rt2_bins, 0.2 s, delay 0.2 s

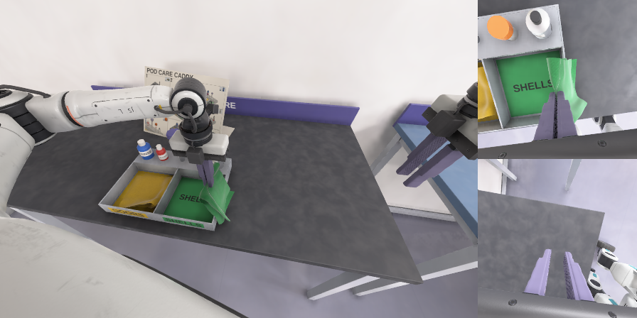R 520 -240 224, 1 0 -100, -97 -23 -1, 24. L 395 227 122, -1 -2 -100, 21 -98 2, 2. Base. Head 22 46. Camera 145 30 537, 64 26 -72, 37 -93 0

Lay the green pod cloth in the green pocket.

0 128 128 128 128 128 128 207 124 144 114 118 126 128 255 128 128 128 128 128
